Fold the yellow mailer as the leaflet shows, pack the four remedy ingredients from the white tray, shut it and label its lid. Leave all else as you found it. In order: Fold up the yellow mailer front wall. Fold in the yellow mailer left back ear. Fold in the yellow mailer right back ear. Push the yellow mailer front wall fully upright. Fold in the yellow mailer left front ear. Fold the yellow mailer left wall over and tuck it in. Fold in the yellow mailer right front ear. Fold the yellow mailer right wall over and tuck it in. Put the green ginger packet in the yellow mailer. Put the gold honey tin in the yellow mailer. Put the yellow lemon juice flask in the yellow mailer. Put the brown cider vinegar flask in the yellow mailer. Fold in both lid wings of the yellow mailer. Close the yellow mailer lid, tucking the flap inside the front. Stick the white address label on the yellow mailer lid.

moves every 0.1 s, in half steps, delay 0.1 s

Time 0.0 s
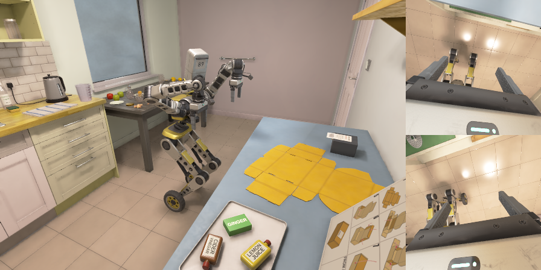C525 R494611520500600500452500412110e428574545 L553597593500600500452500412110e546560662

hold
R500494500 L500494500
R500482500e500482500 L500482500e500482500
R500466500e500464500 L500466500e500464500
R500452500e500454500 L500452500e500456500
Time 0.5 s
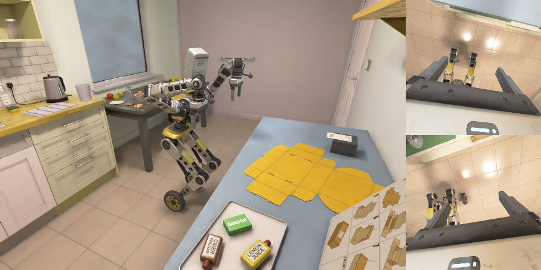C525 R494607520500600500452500412110e429570545 L553593593500600500452500412110e546556662

R500448500e502454502 L500448500e498458498
R500452500e502454502 L500452500e498458498
R500458500e500458500 L500458500e500458500
R500462500e498460498 L500462500e500458502
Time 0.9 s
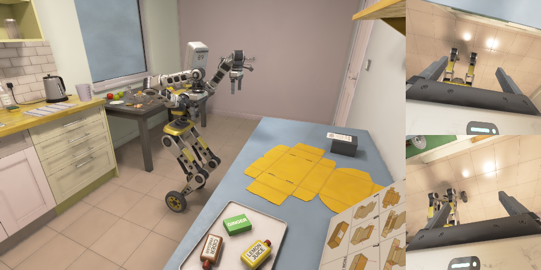C525 R494597520500600500452500412110e429561546 L553582593500600500452500412110e546547662

R500470500e497464497 L500472500e503458505
Re497480497 L500486500e503474503
hold
hold
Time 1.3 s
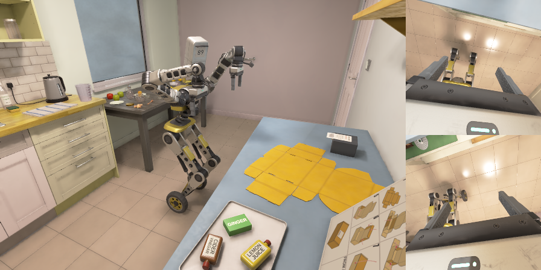C525 R494593520500600500452500412110e428556545 L553579593500600500452500412110e546542663

hold
hold
hold
B500500495
B500500487
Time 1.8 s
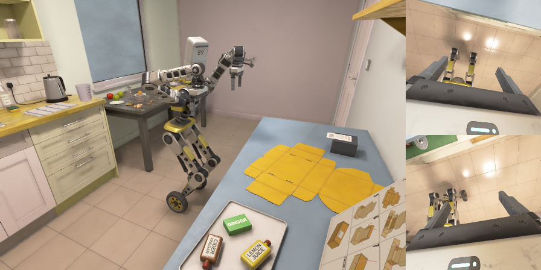C525 R494593520500600500452500412110e428556545 L553579593500600500452500412110e546542662

B500500477
R498500500 B500500468
B500500459
R498500500 L498500498 B500500451
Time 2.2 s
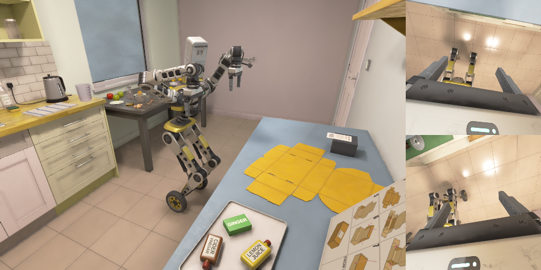C525 R483593519500600500446500416110e418556550 L548579587500600500446500416110e546542656

B500500443
B500500436
B500500430
B500500426
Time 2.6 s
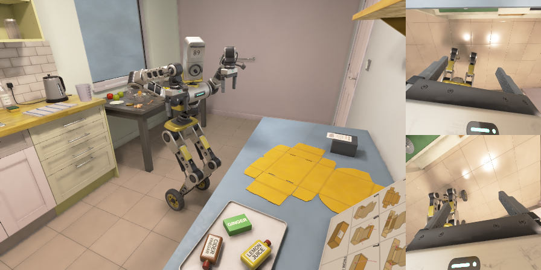C525 R459593519500600500432500427110e400556562 L535579575500600500432500427110e545542642

R498500500 B500500422
B500500420
B500500418
B500500417
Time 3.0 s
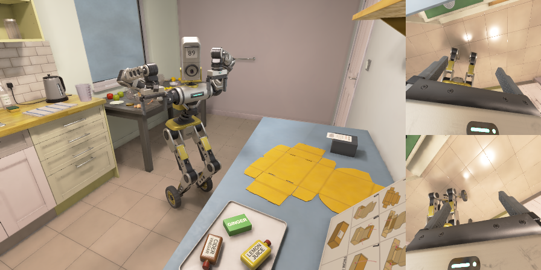C525 R428593526500600500417500445110e380556582 L515579563500600500417500445110e540542625

B500500418
B500500420
B500500423
B500500426
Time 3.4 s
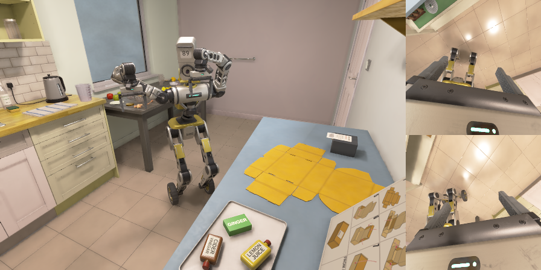C525 R398593541500600500406500467110e365556606 L491579555500600500406500467110e531542610

B500500431
B500500438
R502500500 B500500445
B500500452
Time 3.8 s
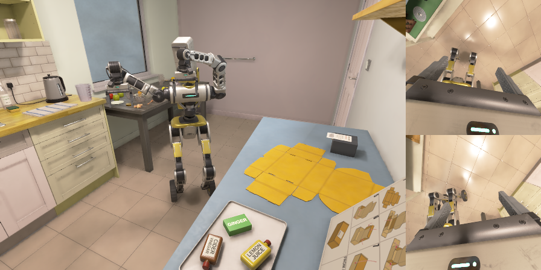C525 R377593558500600500401500486110e358556628 L471579554500600500401500486110e521542600

B500500460
B500500469
R500498498 L502500500 B500500479
B500500489
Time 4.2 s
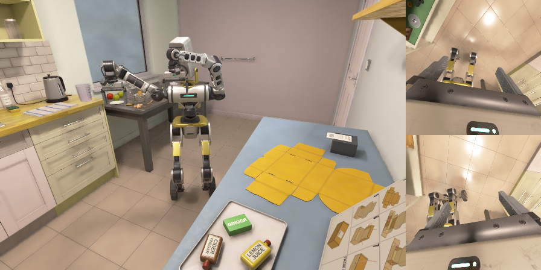C525 R367593570500600500400500497110e356556639 L460579555500600500400500497110e516542596

R502500498 L502500498 B502500496
B507500500
B515500501
B525500500
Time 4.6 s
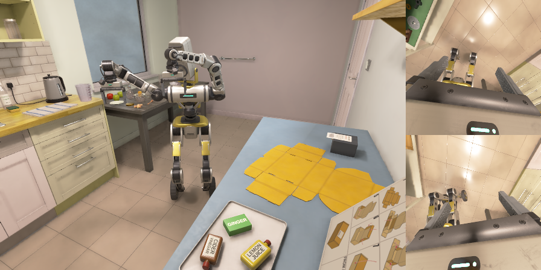C525 R366593568500600500400500498110e356556637 L459578552500600500400500498110e516542592

B534500499
B542500500
B548500500
R500500498 B554500500
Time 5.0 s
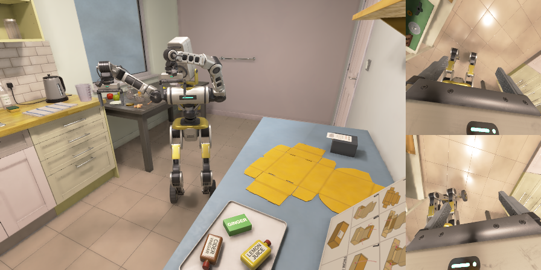C525 R367593553500600500400500498110e356556620 L459578538500600500400500498110e516542575

B560500500
B564500500
B568500500
B570500500
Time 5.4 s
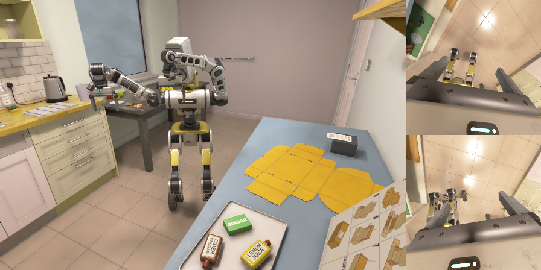C525 R367593524500600500400500498110e357556593 L460578508500600500400500498110e517542548

L500500500 B571500500
B571500500
B570500499
B567500499
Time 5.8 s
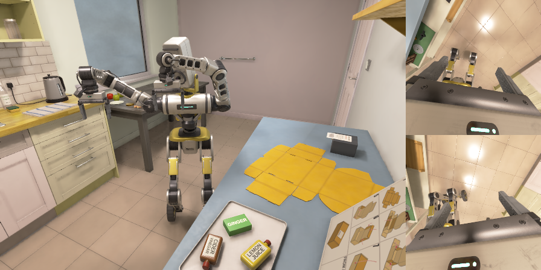C525 R368593497500600500400500498110e357556562 L460578481500600500400500498110e517542518

B564500500
B559500500
B554500500
B548500500
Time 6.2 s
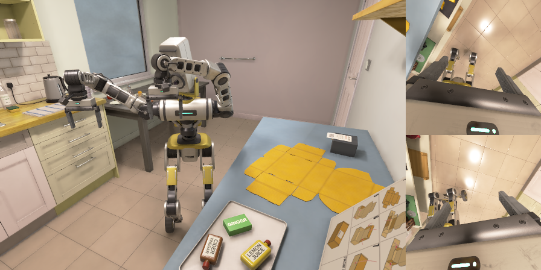C525 R368593470500600500400500498110e358556536 L461579454500600500400500498110e518542492

B541500500
B533500500
B525500500
B516500500
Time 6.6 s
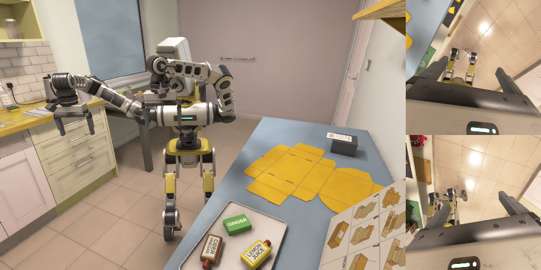C525 R368593453500600500400500498110e358556521 L461579437500600500400500498110e518542477

B508500500
B502500504
B499500511
B499500520
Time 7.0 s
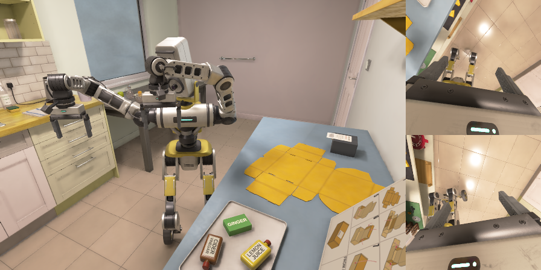C525 R369593450500600500400500498110e358556518 L462578435500600500400500498110e519542476

B500500529
R502500498 L502500498 B501500538
B501500547
R502500498 B500500554
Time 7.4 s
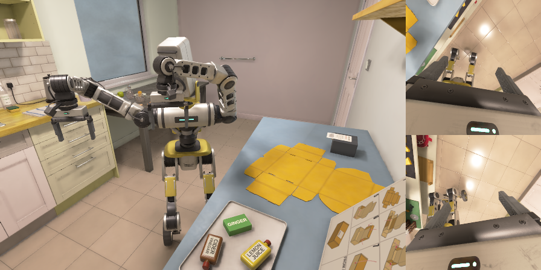C525 R379593438500600500401500486110e361556505 L473578434500600500401500486110e525542481

B500500561
B500500567
B500500572
R500500498 L502500500 B500500576
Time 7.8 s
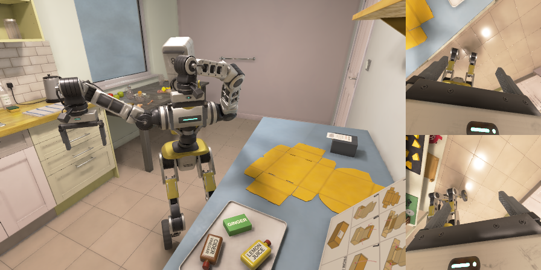C525 R397593423500600500405500470110e369556484 L490578435500600500405500470110e535542491

B500500580
B500500582
B500500583
B500500583
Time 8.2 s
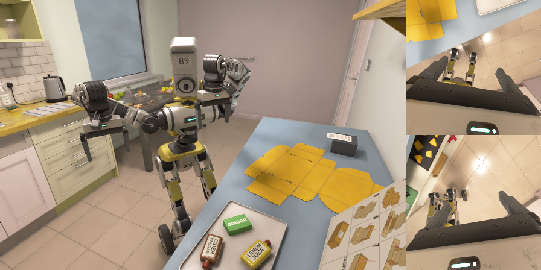C525 R426593408500600500415500448110e385556459 L514578441500600500415500448110e544542507

B500500582
B500500580
B500500577
B500500572
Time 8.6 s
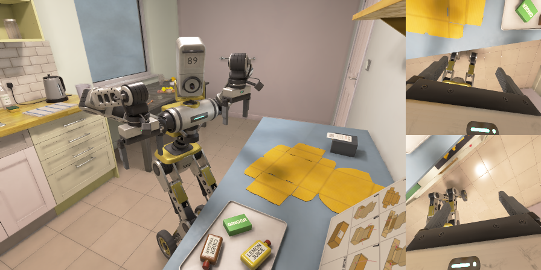C525 R458593399500600500430500429110e405556440 L535578453500600500430500429110e548542524

B500500567
B500500562
B500500555
B500500547
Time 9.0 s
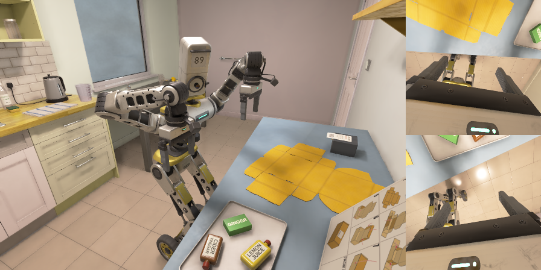C525 R485593399500600500445500417110e424556428 L550578467500600500445500417110e549542538

R498500500 L498500500 B500500539
B500500531
R498500500 B500500522
L498500498 B500500513
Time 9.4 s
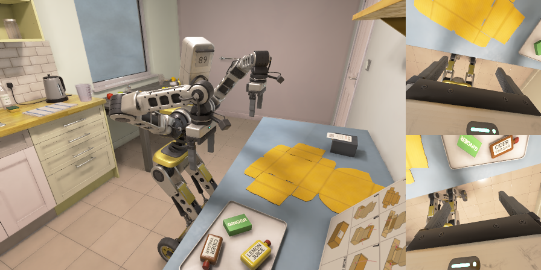C525 R500593400500600500454500411110e434556424 L557578475500600500454500411110e548542545

R496500499
hold
hold
hold
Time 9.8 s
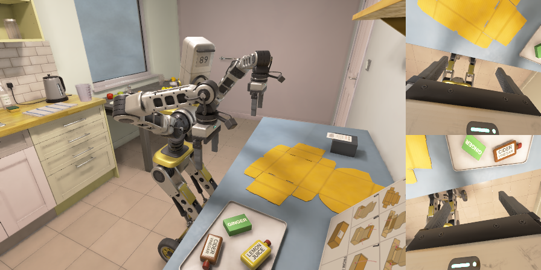C525 R501593401500600500456500410110e435556423 L557578476500600500456500410110e548542545

hold
hold
R500502502500498498500
R499502504503498497500
R499504506503496497500
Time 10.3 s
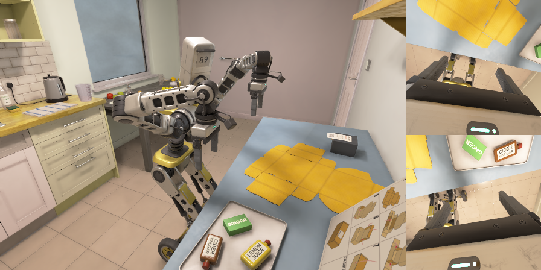C525 R501593401501600501456501410110e434557423 L558578476500600500456500410110e548542545

R500506508505494495500e491504502
R501508513506492493500e487506503
R501506515506490491500e485510501
R502508517508488490500e482516498
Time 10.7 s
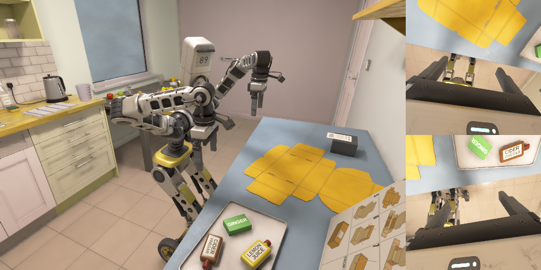C525 R501595404507600505463508407110e432559423 L558578476500600500456500410110e548542545

R503510521511486486500e480518498
R504512526512484484500e478522497
R506510530510482484500e478524497
R509510535512480482500e480528496
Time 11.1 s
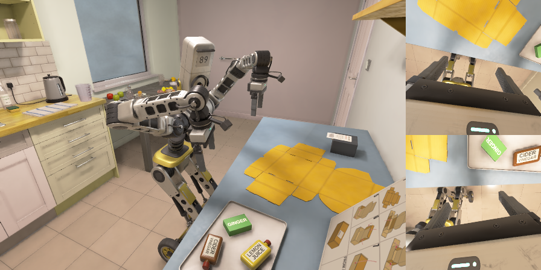C525 R502597409516598514474517405110e427563423 L558578476500600500456500410110e548542545

R512510540513478480500e480530496
R513510544515476479500e481534494
R516508549515474477500e481536494
R518506555514472472500e485538493
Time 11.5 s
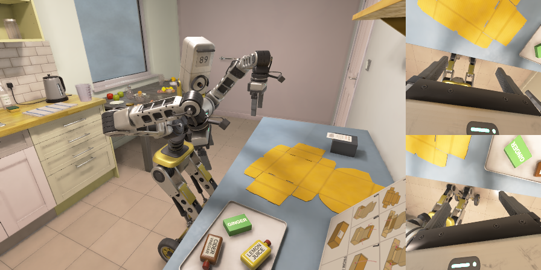C525 R505599420529591529498531405110e423570422 L558578476500600500456500410110e548542545

R519502562514470472500e488542491
R520498568515468471500e490544490
R523496569515468469500
R545506547506484466500e504546484
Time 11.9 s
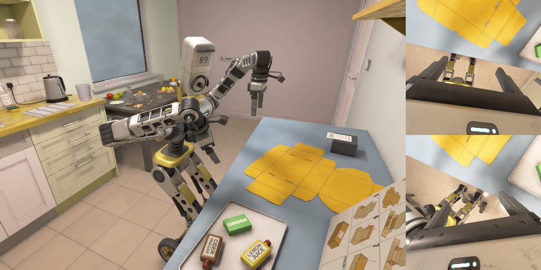C525 R509599432539581544524537410110e421579419 L558578476500600500456500410110e548542545

R573522494491512469500e512534484
R588530448481534473500e513522487
R588526428479544473500e513520489
R585514425478542468500
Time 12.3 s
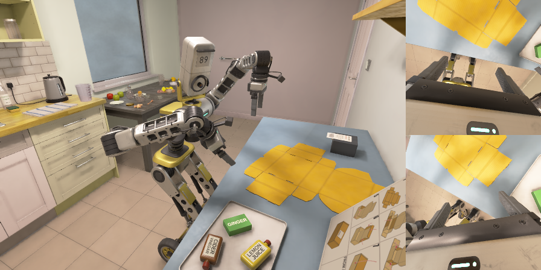C525 R526604425561574527514523404110e424586416 L558578476500600500456500410110e548542545

R581500430477538464500
R580488438476532460500e510516490
R575474451477524456500e515520489
R569462466480516450500e514518491
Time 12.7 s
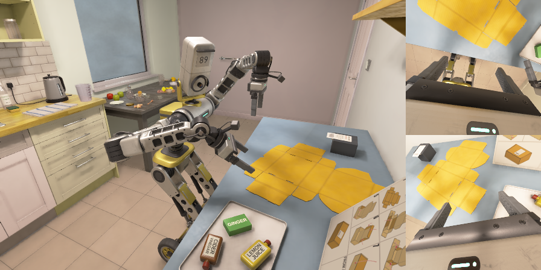C525 R543602413583555500496505400110e427590414 L558578476500600500456500410110e548542545

R563456485481508449500
R556448508481498447500
R548444533483488447500
R537446555485478449500
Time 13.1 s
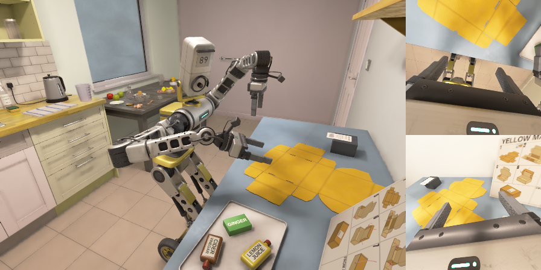C525 R556590416599515498499492400110e430594412 L558578476500600500456500410110e548542545

R526450578484470451500
R511456599483460455500
R494468618484452460500
R479482629485446466500
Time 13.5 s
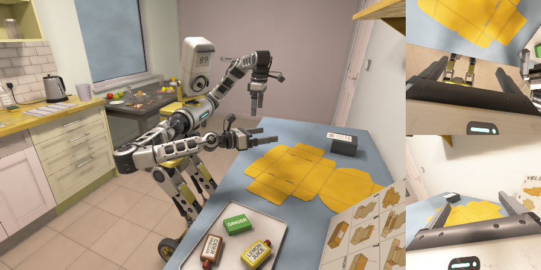C525 R558582435597488523520480404110e434598410 L558578476500600500456500410110e548542545

R463498637484440472500
R446518642480434479500
R430536638477432485500
R419546631472432486500
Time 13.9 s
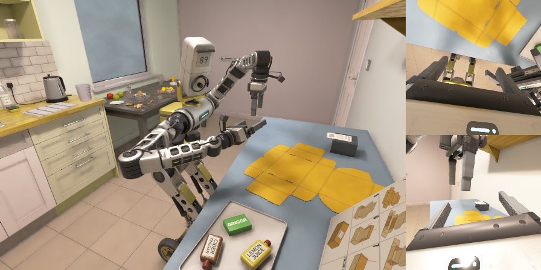C525 R545586468568481571560459431110e438602409 L558578476500600500456500410110e548542545

R420538626463432473500
R434518612455438453500e575534486
R447506597452444438500e591524486
R454510584451446434500e601512490
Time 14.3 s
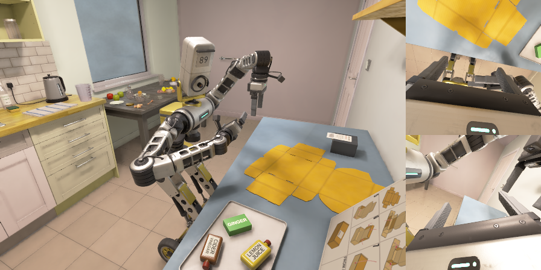C525 R533590489530491595563427473110e452608406 L558578476500600500456500410110e548542545

R459522575450448438500e605502497
R465534564452450440500e602486502
R469542555452452442500e597472507
R478548542449454445500e593462513
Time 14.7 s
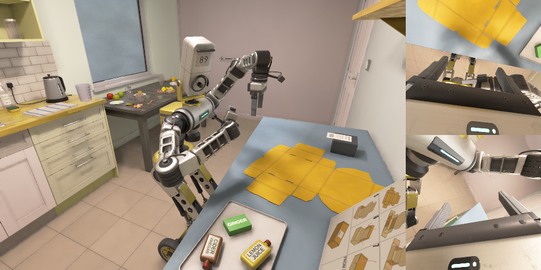C525 R525597503495521598524406522110e474605406 L558578476500600500456500410110e548542545

R485552531448456449500e586456517
R494552519447458451500e577448521
R502552511449460454500e572442528
R510548500450462458500e564438533
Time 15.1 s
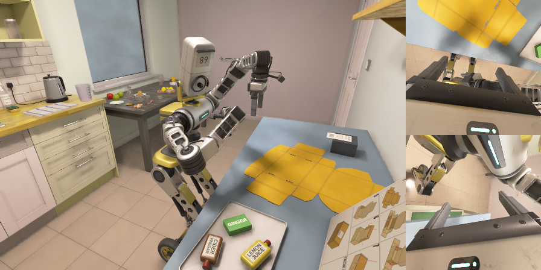C525 R524608508482561577478421557110e491595411 L557578476500600500456500410110e548542545

R516542493449464462500e558438536
R522534486451468464500e549438538
R526528483452470467500e543442538
R529522480454472469500e536444539
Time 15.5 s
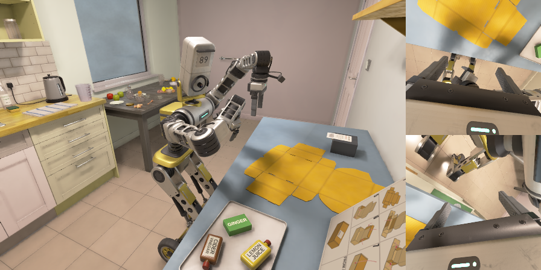C525 R529617505488591540442460571110e502582418 L558578476500600500456500410110e548542545

R530516478455476471500e530446540
R530508478459480474500e522448538
R529504480462482477500e518454537
R527500479466484480500e514458536
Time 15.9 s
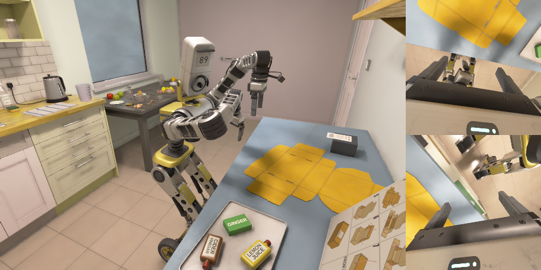C525 R534618501499599514428490569110e508571427 L558578476500600500456500410110e548542545

R525496481469486483500
R522494484472490486500
R521492488476492486500
R517492489482492490500
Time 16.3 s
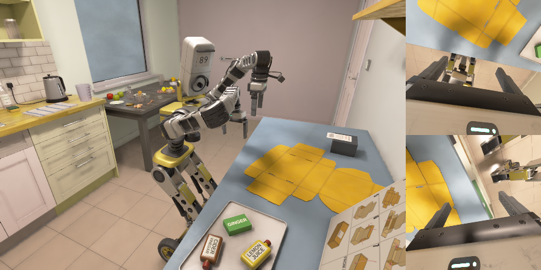C525 R539617497510599493423513562110e510564433 L558578476500600500456500410110e548542545

R512494490485494493500
R508496494491496494500
R505498497495498497500
hold
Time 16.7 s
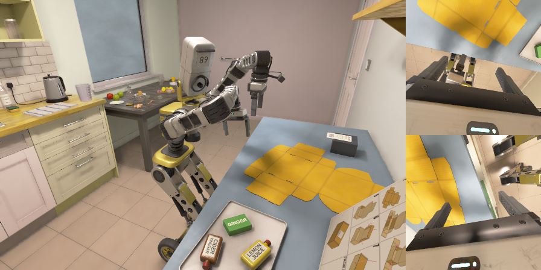C525 R541616496515598486421521558110e511562435 L558578476500600500456500410110e548542545

hold
R500506502500500500470 L506504499
R498532502 L533528499494506501500
R500560500 L566556498487510501500
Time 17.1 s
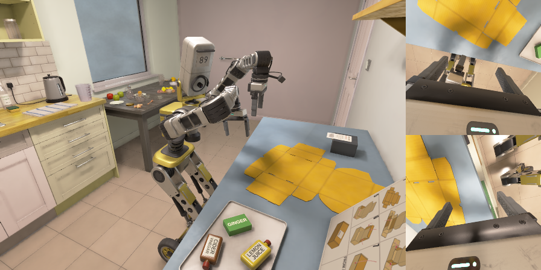C525 R541619496515598485421521558080e511563435 L560581476500600498454499411110e550543546

R502576500500504498500e515526497 L584570498485512501500
R502578500501508496500e516524502 L585570497486514499460
R500574498500514492500 L581568496484514498460
R503568497498518491500 L581570496484512500460e547538521
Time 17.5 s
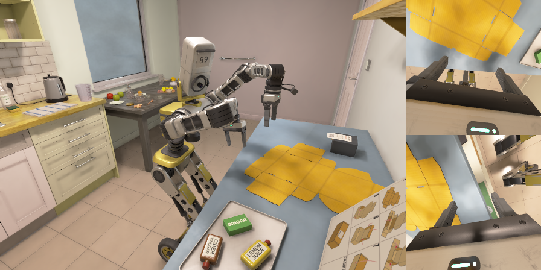C525 R542637496518597484427524564080e515569435 L580598475499599486445488418070e562550552

R500544498499514494500 L582570498485512501460e544542516
R500516500 L582568498486514499460e542548512
L583568496484514498460e541554509
L583568496484512500500e536558504
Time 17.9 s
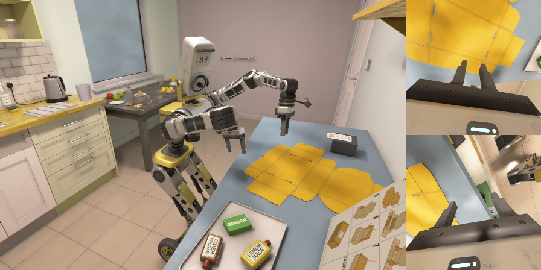C525 R542641495519597483430526567080e517571436 L595611474497597477438480424000e571560554

L582568498485512501500
L579570497486512499500
L575574496486512499500
L564580498488510499500
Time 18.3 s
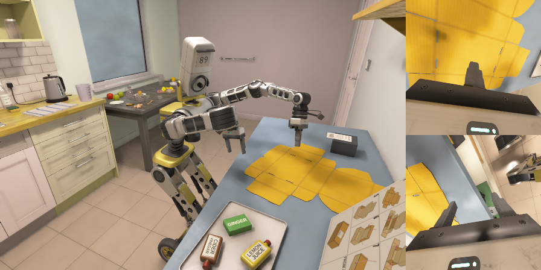C525 R542641496519597483430526567080e517571436 L614628474493594466431471434000e577575553

L541592499
L517596498496502499500e509546496
L504572499
L500544500
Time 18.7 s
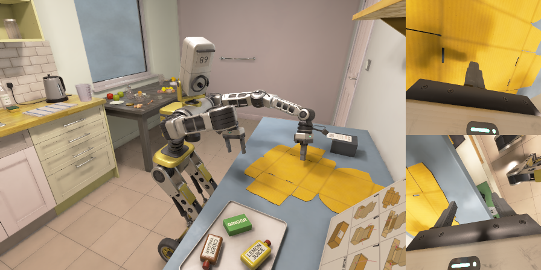C525 R542641495519597483430526567080e517571436 L618644473493593464430469436000e580586551

L500540500
L498548502
L481550510
L461550518
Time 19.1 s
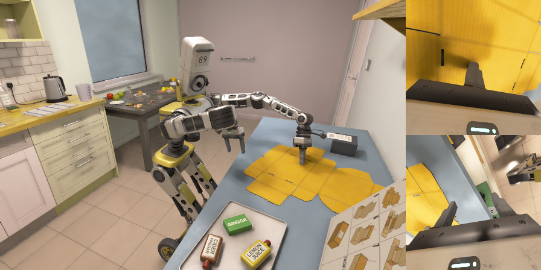C525 R542641495519597483430526567080e517571436 L618646473496592460429469436000e581587554

L440550528
L422550536e507484541
L416552538e505484534
L414554538
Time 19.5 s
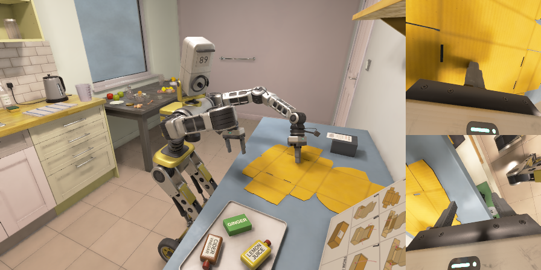C525 R542641495519597483430526567080e517571436 L612646477499591459429470436000e582580564

L411554539
L409552541
L409554541
L409556541
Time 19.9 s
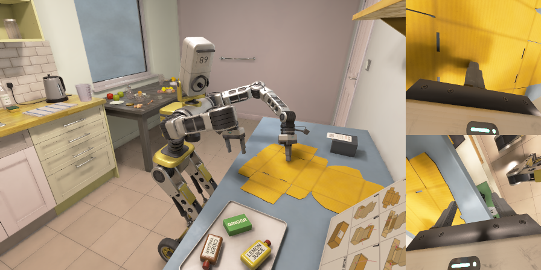C525 R542641496519597483430526567080e517571436 L602646482500591458429471436000e582575571

L411554539e499492512
L413552540
L427554533
hold
